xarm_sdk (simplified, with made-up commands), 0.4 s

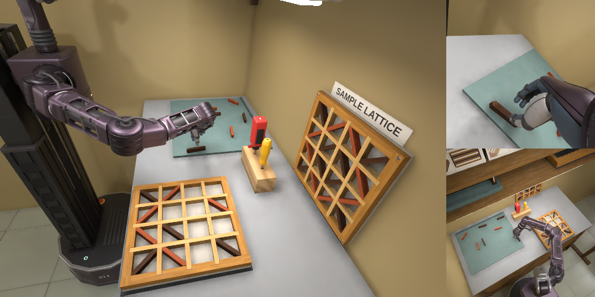R 515 -131 66, 0 0 -100, -12 99 0, 20, tips 12 23 104, 20 56 106, 5 55 105, -8 34 55, -18 33 50. Base. Camera 440 -889 614, 19 77 -61, 98 -21 5
arm.set_servo_cartesian([515.2, -130.6, 66.4, -179.9, -0.1, -173.2])
arm.set_gripper_position(206)
arm.move_thumb(12.2, 23.3, 104.4)
arm.move_index(20.2, 55.7, 105.8)
arm.move_middle(5.0, 55.1, 105.1)
arm.move_ring(-8.1, 33.9, 55.2)
arm.move_little(-18.2, 32.6, 49.7)
base.move(0.0, 0.0, 0.0)

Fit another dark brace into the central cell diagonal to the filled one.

arm.set_servo_cartesian([515.2, -131.5, 40.5, -179.9, 0.0, -173.2])
arm.set_gripper_position(207)
arm.move_thumb(12.2, 24.0, 104.3)
arm.move_middle(4.7, 54.4, 104.8)
arm.move_ring(-8.1, 33.6, 54.9)
arm.move_little(-17.9, 32.6, 49.2)
